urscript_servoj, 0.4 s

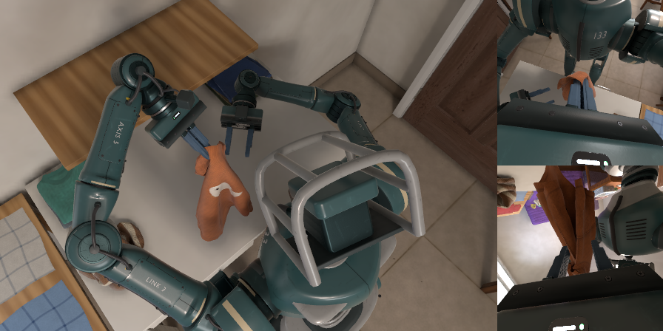R joints 60 39 -55 95 150 -88 107, 356 -60 1036, -65 75 -12, -76 -66 0, 42. L joints 126 21 -91 74 -14 115 -98, 317 53 1232, -65 -19 -74, -13 98 -13, 2. Torso joints 323. Base. Camera 4 227 1891, 32 -30 -90, -67 -74 1
servoj([1.0533, 0.6740, -0.9522, 1.6495, 2.6145, -1.5292, 1.8611]) # right
rq_move(157) # right
servoj([2.1975, 0.3587, -1.5816, 1.2841, -0.2416, 2.0097, -1.7154]) # left
rq_move(249) # left
set_torso([0.323])
set_base([0.000, 0.000, 0.0000])

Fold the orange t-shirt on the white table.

servoj([1.0382, 0.6544, -0.9588, 1.6723, 2.5938, -1.4941, 1.8641]) # right
rq_move(164) # right
servoj([2.1975, 0.3580, -1.5812, 1.2823, -0.2410, 2.0115, -1.7158]) # left
rq_move(255) # left
set_base([0.000, 0.000, 0.0006])
